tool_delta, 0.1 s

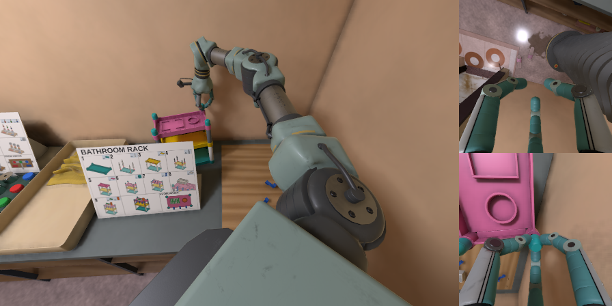R -131 397 703, -14 98 13, 23 -10 97, 16, tips 0 -16 144, 13 9 146, -14 9 146. L -419 314 -149, 0 100 0, 65 0 76, 34, tips 0 25 146, 21 -12 147, -21 -13 147. Base. Head -49 46. Camera 675, 0 72 70, 100 0 0

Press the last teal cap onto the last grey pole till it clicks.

R498501511500500500521t499534474i461475459m541475457 L500500500t500500500i500500500m500500500 B500500500 E500500
